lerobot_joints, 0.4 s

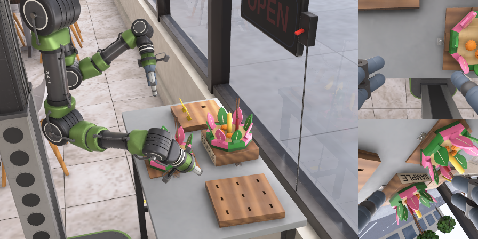R joints 40 -12 111 35 -76 -154, 419 -293 165, 26 74 -62, -68 59 42, 78, tips 0 -48 146, 12 47 147, -12 47 147. L joints -2 -7 129 43 -113 105, 400 143 241, 10 1 -99, -9 -100 -2, 79, tips 0 48 146, 12 -48 146, -12 -48 147. Torso joints 767. Base. Camera 160 -1406 986, 19 85 -50, 97 -24 -4
{"right_j1.pos": 40.2, "right_j2.pos": -11.9, "right_j3.pos": 111.4, "right_j4.pos": 34.8, "right_j5.pos": -76.0, "right_j6.pos": -154.2, "right_grip.pos": 62, "right_thumb_x.pos": 0.0, "right_thumb_y.pos": -48.3, "right_thumb_z.pos": 145.8, "right_index_x.pos": 11.5, "right_index_y.pos": 47.1, "right_index_z.pos": 146.5, "right_middle_x.pos": -11.5, "right_middle_y.pos": 47.3, "right_middle_z.pos": 146.8, "left_j1.pos": -1.7, "left_j2.pos": -6.6, "left_j3.pos": 129.1, "left_j4.pos": 43.1, "left_j5.pos": -112.6, "left_j6.pos": 105.2, "left_grip.pos": 63, "left_thumb_x.pos": 0.0, "left_thumb_y.pos": 48.4, "left_thumb_z.pos": 145.5, "left_index_x.pos": 11.5, "left_index_y.pos": -47.6, "left_index_z.pos": 146.5, "left_middle_x.pos": -11.5, "left_middle_y.pos": -47.5, "left_middle_z.pos": 146.8, "t1.pos": 766.9, "forward.pos": 0.0, "left.pos": 0.0, "turn_left.pos": 0.0}

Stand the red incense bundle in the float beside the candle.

{"right_j1.pos": 40.2, "right_j2.pos": -11.9, "right_j3.pos": 111.4, "right_j4.pos": 34.8, "right_j5.pos": -76.1, "right_j6.pos": -154.2, "right_grip.pos": 63, "right_thumb_x.pos": 0.0, "right_thumb_y.pos": -48.6, "right_thumb_z.pos": 145.8, "right_index_x.pos": 11.5, "right_index_y.pos": 48.0, "right_index_z.pos": 147.2, "right_middle_x.pos": -11.5, "right_middle_y.pos": 48.0, "right_middle_z.pos": 146.7, "left_j1.pos": -1.4, "left_j2.pos": -6.9, "left_j3.pos": 129.3, "left_j4.pos": 43.0, "left_j5.pos": -112.8, "left_j6.pos": 104.9, "left_grip.pos": 63, "left_thumb_x.pos": 0.0, "left_thumb_y.pos": 48.3, "left_thumb_z.pos": 145.4, "left_index_x.pos": 11.5, "left_index_y.pos": -47.9, "left_index_z.pos": 146.3, "left_middle_x.pos": -11.5, "left_middle_y.pos": -47.9, "left_middle_z.pos": 146.8, "t1.pos": 766.9, "forward.pos": 0.0, "left.pos": 0.0, "turn_left.pos": 0.0}
